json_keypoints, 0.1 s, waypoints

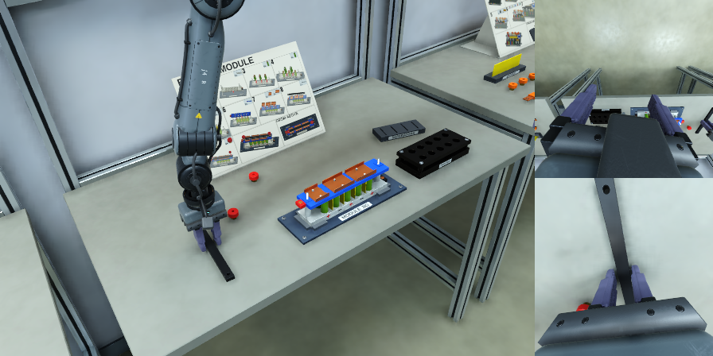R 18 -666 14, 0 0 -100, 13 -99 0, 29. L 318 -39 328, 0 0 -100, 0 -100 0, 94. Base. Camera 795 -750 747, -77 24 -59, 35 93 -8
{"right": {"points": [18.0, -666.5, 134.2, 14.7, -642.1, 14.2, 21.1, -690.4, 14.1]}, "left": {"points": [318.5, -39.2, 448.2, 318.5, -96.2, 328.2, 318.4, 17.8, 328.2]}, "base": [0.0, 0.0, 0.000]}

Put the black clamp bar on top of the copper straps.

{"right": {"points": [18.0, -666.3, 134.8, 16.7, -656.3, 14.8, 19.3, -676.2, 14.8]}, "left": {"points": [318.5, -39.2, 448.3, 318.5, -96.2, 328.2, 318.4, 17.8, 328.3]}, "base": [0.1, -0.4, 0.001]}
